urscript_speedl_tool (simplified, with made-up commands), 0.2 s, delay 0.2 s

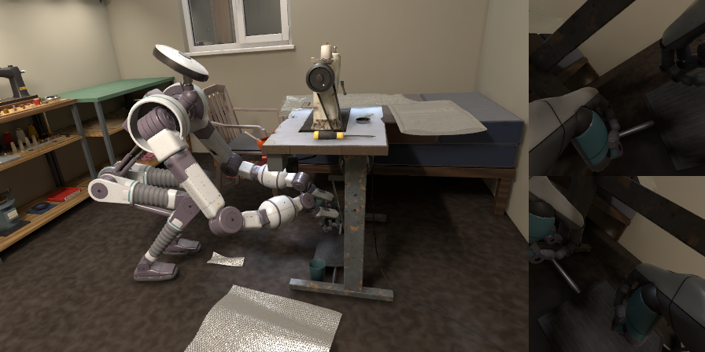R 278 989 1553, 17 98 2, 98 -17 11, 0, tips 23 50 131, 30 66 134, 9 56 78. L 292 992 1743, 16 99 -1, -98 16 7, 0, tips 23 -48 131, 30 -66 134, 9 -56 78. Base. Camera 1132, -3 39 92, 100 8 0

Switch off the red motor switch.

right: speedl(in_tool([0.000, 0.000, 0.000, 0.00, 0.00, 0.00]), a=5)
right: rq_move(255)
right: set_thumb([0.011, 0.063, -0.026])
right: set_index([0.010, -0.057, -0.031])
right: set_middle([0.000, 0.002, 0.012])
left: speedl(in_tool([0.000, 0.000, 0.000, 0.00, 0.00, 0.00]), a=5)
left: rq_move(255)
left: set_thumb([0.012, -0.064, -0.031])
left: set_index([0.009, 0.061, -0.037])
left: set_middle([0.000, 0.000, 0.000])
set_base([-0.096, -0.060, 0.25])
